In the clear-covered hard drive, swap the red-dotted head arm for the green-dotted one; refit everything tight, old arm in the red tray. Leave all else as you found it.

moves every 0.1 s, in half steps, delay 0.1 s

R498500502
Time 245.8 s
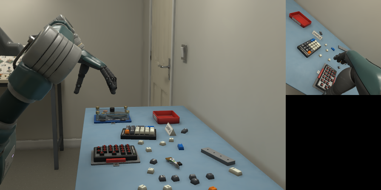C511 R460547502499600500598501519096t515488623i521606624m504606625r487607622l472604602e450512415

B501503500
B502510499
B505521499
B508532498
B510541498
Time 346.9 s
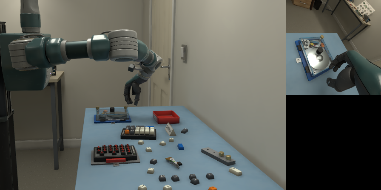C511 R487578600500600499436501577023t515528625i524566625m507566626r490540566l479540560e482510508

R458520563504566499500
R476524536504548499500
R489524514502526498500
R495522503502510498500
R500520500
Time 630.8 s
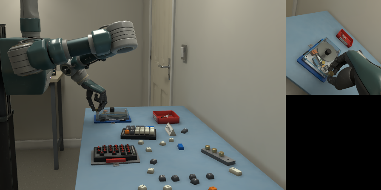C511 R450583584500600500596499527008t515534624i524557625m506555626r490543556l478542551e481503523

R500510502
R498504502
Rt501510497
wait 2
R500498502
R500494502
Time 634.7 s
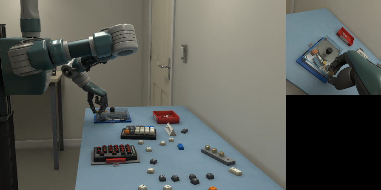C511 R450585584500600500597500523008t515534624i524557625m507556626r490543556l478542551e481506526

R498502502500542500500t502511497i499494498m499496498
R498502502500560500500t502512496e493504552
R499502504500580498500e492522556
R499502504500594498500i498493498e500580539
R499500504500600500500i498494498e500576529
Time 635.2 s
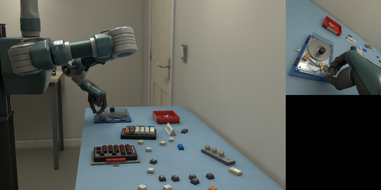C511 R450585585500600500598500478007t514534624i524557625m506555625r490543556l478542551e480510536

R502502502500602500500e496532528
R500502502500602498500e496512520
R500502502500602498500
R502502502500602500500t504512497
R502502502500602500500e507522479
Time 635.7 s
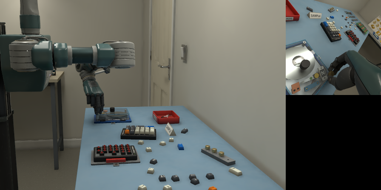C511 R450585585500600500541500409007t514534624i523557625m506556625r490543556l478542551e480521541

R502502502500602500500e507482477
R502500502500602500500
R502502500500602498500
R500502498502602498500
R500502500502602498500
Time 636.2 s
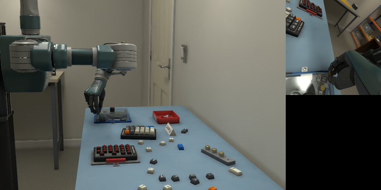C511 R450585585500600500451500413007t515535624i524558626m506556626r490543556l478542551e482522533

R500502500500602500500e508488424
R500502498500602500500
R498502498502602500500
R498502498502602500500
R498502500500602500500
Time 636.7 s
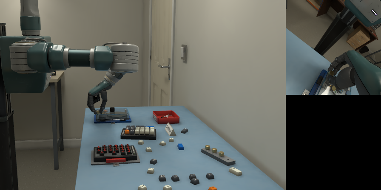C511 R450585585500600500401500488007t515535624i524558625m506556625r490543556l478542551e483521513

R496502499500594500500
R496500499502582500500
R496500499502562500500
R496500499500542500500
R496502501500522500500e494484489
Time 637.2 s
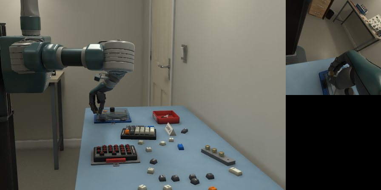C511 R451585585500600500421500562007t515535624i524558625m506556625r490543556l478542551e480518493

hold
R494500499
hold
Rt503509497i499494498m500497499
R496500499500498500500t501503499i500498499m500499499
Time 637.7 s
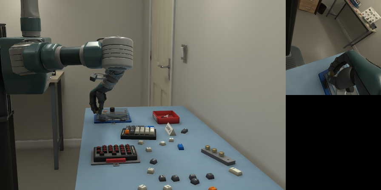C511 R450585585500600500428500569007t515534624i524557625m506555625r490543556l478542551e479515492

R496500499500494500500t500499500i500501500m500501500
R498500500498490500500t500499500i500502500
R498498500498482500500t500498500i500502500m500502500
R498498502500464500500t500498500i500502500m500503500
R498500502500442500500t500495500i500505500m500508500r500499501l500499501
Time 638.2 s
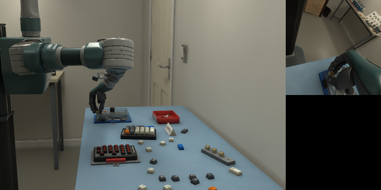C511 R450585585500600500417500556012t515532624i524560625m506558626r490543556l478542551e480518495

R500500502498418500500t500497500m500508499r500499502
R500500502498402500500m500506500r500498506l501498505
R499500504500396500500m500502500r500499504l501499504
R499500504500394500500r500498507
R498500502498394500500r500499505l501499503
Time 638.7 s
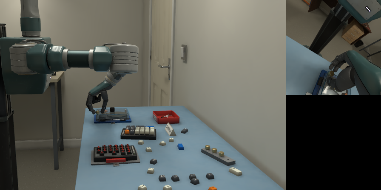C511 R450585585499600501404500472021t514529624i524565626m506566625r490541561l479540555e483521516

R498500502498394498500
R500500502498396498500m501499500r500500502l500499503
R500500502498396498500e488474575
R498500502498394500500e487488561
R498500502498394500500
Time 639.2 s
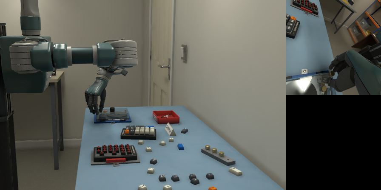C511 R450585585500600500461500408021t515529624i524565626m507565625r490540566l478539559e482519534

R498500500498396500500
R498498500500396500500
R496500499500394500500
R498500500500394500500
R498500500498396500500e509526477
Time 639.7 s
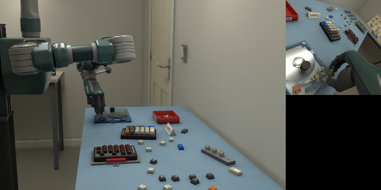C511 R450585585500600500564500423021t515529624i524565626m507565625r490540566l478539559e479513542

R496500499498396500500
R498502500500396500500e501444465
R498500500500400500500e497412458
R494500499500418502500
R496502499500440502500
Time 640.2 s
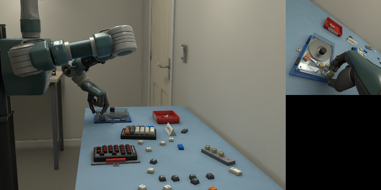C511 R450585585500600500600500497021t515529624i524565626m507565625r490540566l478539559e480507535

R498502500500466500500
hold
hold
hold
R500500502500502500500t500503500i500497500m500497500
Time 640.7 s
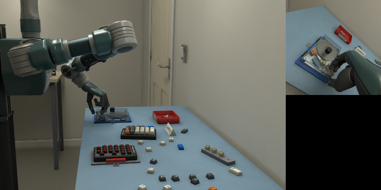C511 R450586585500600500598500518021t515529624i524564625m507565625r490540566l478539559e480503528

R500500502500504500500t500505500i500495500m500495500
R498500502500508500500i500495500m500495500
R496500501500510500500t500505500i500494500m500495500
R498500502500514500500t500499500i500494500m500495500
R498500502500522500500i500496500m500495500
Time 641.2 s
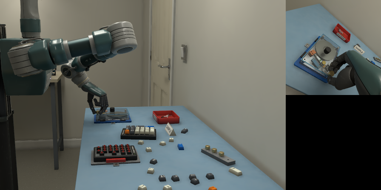C511 R450586585500600500599500512011t514533625i524559626m507559625r490540566l478539559e480504529

R498500502500542500500t501502499i499498499m500499499
R497502503498562500500t501508498i499497498m499498498
R497502503498582498500t501512497i499495498m499496497r500500497l501501498e504574540
R497500503500598498500t502513497i499494498m499494498
R500500502500608500500m500493497r500500497l501501497e499554526
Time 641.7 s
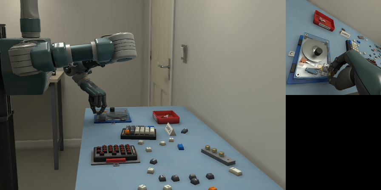C511 R450586585500600500586500449008t513534624i524557625m506557625r490540564l479539557e480517539

R502500502500610500500i498494498r500500497
R502502502500610498500m500494497r500500497l500500498e499520506
R502500502500610498500r500500497l500500498
R502500502500610498500
R500502502500610500500r500501497l500501498e509486469
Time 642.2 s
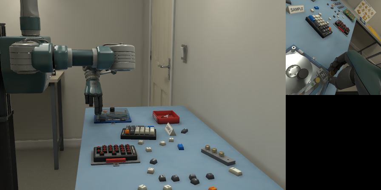C511 R450586585500600499502499400007t513535624i524557625m506558625r490540560l479540554e480524539

R500502500502610500500
R500500502502612498500
R502500500502612498500t504510497r500501498l500501498
R500502500502610498500
R500502500502610500500
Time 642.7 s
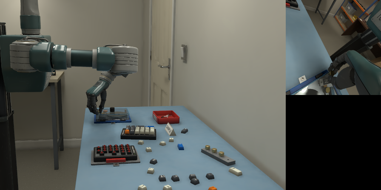C511 R450586585500600500421500439007t514535624i524557626m506558625r490541557l478541552e483523528

R500500500502610500500r499501499
R498500500500610498500
R498502500500608498500
R498500500502598500500
R498500500502582500500
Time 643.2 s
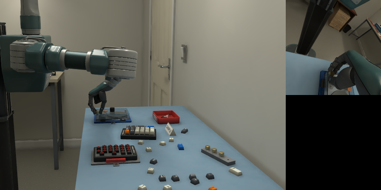C511 R450586585500600499406500534007t514535624i524557626m506557625r490542556l478541551e482525503

R498500502502560498500
R496500501502540498500
R496500501502520498500t502509497i499494498m500496498r500501500
R498500500500506500500i499495498m500497499
Rm500496499
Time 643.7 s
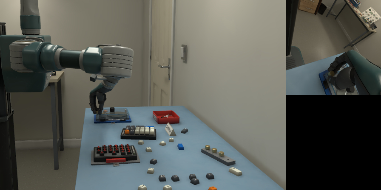C511 R450586585500600500428500569008t514534624i524557625m506557625r490542556l478541551e479522490

Rt503508498m500497499
Rt502506499i499496499
R496498501500498498500t501502500i500499500m500499500
R498498502500494498500t500499500i500501500m500501500
R498498502500490500500i500501500m500501500
R498498502500484500500t500498499i500502499m500502499
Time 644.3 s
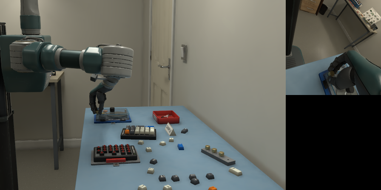C511 R450586585500600500425500566011t514533625i524558626m507558626r490543556l478541551e479522491

R498498502498464500500t500498500i500502500m500503500
R500500502498440500500t500495500i500506500m500506500r500499501l500499501
R501500504500418500500t501497500m500506500r500500503l501498503
R499500504500404500500m500504500r500499504l501498505
R497498503498396500500t501500500m500501500r500499503l500500504
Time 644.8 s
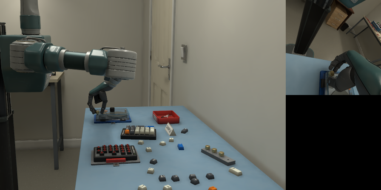C511 R451585585500600500402500521020t514529624i524564625m507565625r490542558l478540553e481525501

R498498502498394500500r500497504l500500503
R500500502500394500500r500498504
R500500502500394500500l500500502
R498500502498394498500r500500502e492478586
R498500502498396498500r500500502l500500502e490460576
